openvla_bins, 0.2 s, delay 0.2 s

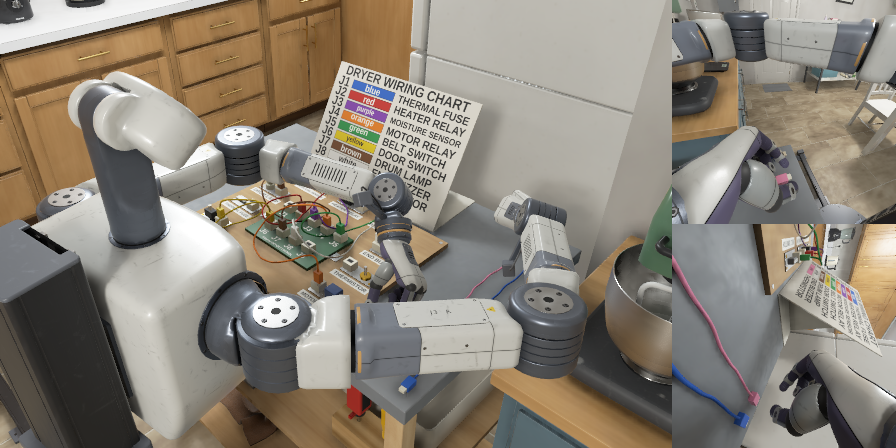R 404 6 1253, 62 22 76, -64 -43 64, 11, tips 15 29 124, 15 65 125, 7 44 74, -10 40 66, -21 39 60. L 73 162 994, -45 89 7, -70 -40 59, 11, tips 15 -29 124, 15 -65 126, 6 -44 75, -10 -40 66, -21 -39 60. Base. Camera 789, -2 -82 -57

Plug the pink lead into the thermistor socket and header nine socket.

132 130 135 128 128 128 28 128 128 128 128 128 128 128 128 128 128 128 128 128 128 128 131 139 130 128 128 128 29 128 128 128 128 128 128 128 128 128 128 128 128 128 128 128 128 128 128
